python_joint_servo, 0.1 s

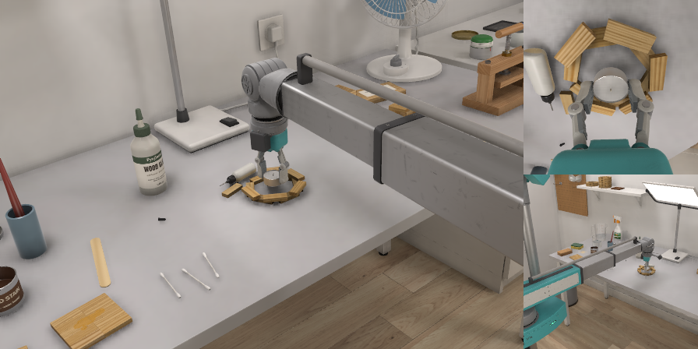R joints -84 224 224 0 -89 64, 150 925 32, -1 1 -100, 33 -94 -1, 37. Torso joints 478. Camera -417 108 581, 48 73 -48, 80 -59 -8
arm.servo_j([-1.461, 0.224, 0.224, 0.007, -1.561, 1.124])
arm.gripper.move(0.037)
torso.move(0.478)

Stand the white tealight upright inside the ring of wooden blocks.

arm.gripper.move(0.028)
torso.move(0.460)
